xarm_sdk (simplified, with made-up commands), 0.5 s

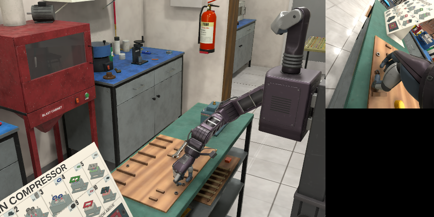R 324 240 15, -1 0 -100, 30 95 -1, 12, tips 14 22 90, 14 58 92, 5 36 62, -8 34 55, -18 33 49. Base. Camera -214 1130 775, 54 -75 -39, -81 -58 0
arm.set_servo_cartesian([324.2, 240.4, 14.8, -179.7, -0.3, 162.4])
arm.set_gripper_position(131)
arm.move_thumb(14.4, 21.9, 90.1)
arm.move_index(14.3, 57.5, 91.5)
arm.move_middle(5.3, 36.4, 61.9)
arm.move_ring(-7.9, 33.6, 55.0)
arm.move_little(-18.1, 33.3, 49.4)
base.move(0.0, 0.0, 0.0)

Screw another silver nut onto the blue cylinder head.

arm.set_servo_cartesian([324.6, 240.1, 4.1, -179.7, -0.2, 162.5])
arm.set_gripper_position(88)
arm.move_thumb(14.4, 26.9, 90.1)
arm.move_index(14.4, 53.1, 91.7)
arm.move_middle(5.3, 36.5, 62.5)
arm.move_little(-18.0, 33.5, 49.0)
base.move(-0.1, -0.1, 0.0)
